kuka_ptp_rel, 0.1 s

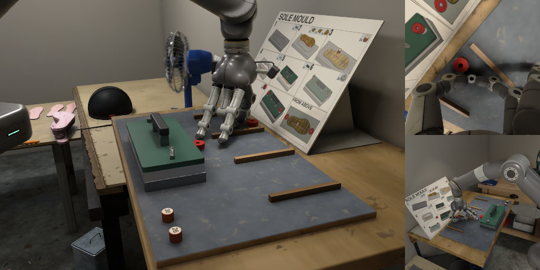R joints -39 42 -12 77 -11 72 110, 614 340 20, 0 0 -100, -23 -97 0, 13, tips 0 -21 157, 30 122 159, 0 16 159, -30 118 163. Torso joints 688. Base. Camera 821 -501 332, -31 88 -36, 95 32 -3

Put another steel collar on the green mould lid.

GRIP(0.0)
